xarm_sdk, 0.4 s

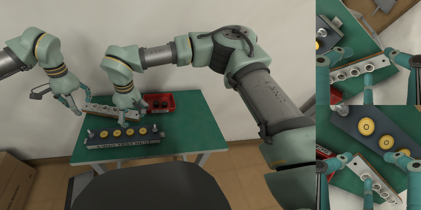R 464 47 80, 7 0 -100, -5 100 0, 66, tips 0 -41 147, 35 20 146, -35 20 147. L 525 253 104, -1 0 -100, 23 97 -1, 65, tips 0 41 147, 35 -20 147, -35 -20 147. Base. Camera 106 -9 503, 68 -10 -72, -14 -99 0
right.set_servo_cartesian([464.1, 46.9, 80.1, -179.8, 4.0, -177.1])
right.set_gripper_position(392)
right.move_thumb(0.0, -41.0, 146.6)
right.move_index(35.3, 20.3, 146.4)
right.move_middle(-35.2, 20.1, 146.5)
left.set_servo_cartesian([525.3, 253.2, 104.4, -179.7, -0.3, 167.0])
left.set_gripper_position(391)
left.move_thumb(0.0, 41.0, 146.7)
left.move_index(35.1, -20.1, 146.6)
left.move_middle(-35.2, -20.3, 146.5)
base.move(0.0, 0.0, 0.0)

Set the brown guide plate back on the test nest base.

right.set_servo_cartesian([501.3, 40.7, 84.8, -180.1, 0.7, -196.5])
right.set_gripper_position(396)
right.move_thumb(0.0, -41.5, 146.5)
right.move_index(35.4, 20.3, 146.4)
right.move_middle(-35.9, 20.2, 146.4)
left.set_servo_cartesian([580.8, 248.7, 79.2, -180.0, 0.2, 160.3])
left.set_gripper_position(394)
left.move_thumb(0.0, 40.5, 146.4)
left.move_index(35.1, -19.9, 146.5)
left.move_middle(-35.1, -20.4, 146.6)
base.move(0.1, 0.0, 0.0)
